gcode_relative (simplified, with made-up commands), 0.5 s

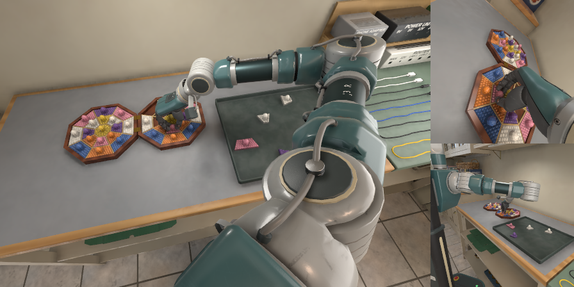R 479 -239 834, 3 2 -100, 75 65 4, 13, tips 15 32 125, 24 59 125, 6 59 126, -10 43 56, -22 41 51. Base. Head -46 57. Camera 101 -55 1343, 37 -39 -84, -72 -69 0

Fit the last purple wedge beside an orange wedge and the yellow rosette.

G91 G1 X-1.5 Y-0.2 Z17.1 A0.0 B0.0 C0.0 S37.1
M100 (thumb) -0.1 -10.1 0.2
M100 (index) 0.1 13.2 0.1
M100 (middle) -0.1 15.1 -0.6
M100 (ring) 0.2 -2.3 7.4
M100 (little) -0.7 -1.5 4.6
